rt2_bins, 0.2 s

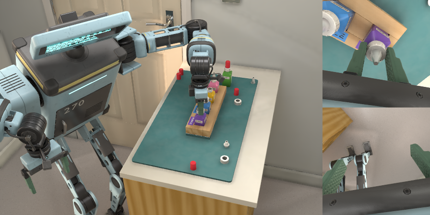R 385 -314 195, 0 0 -100, 0 -100 0, 110. L 428 341 124, 1 1 -100, 74 -68 0, 32. Base. Camera 1263 -571 1074, -61 51 -60, 68 73 -6

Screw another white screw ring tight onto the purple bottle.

0 128 128 128 128 128 128 0 128 128 127 128 129 42 188 128 128 128
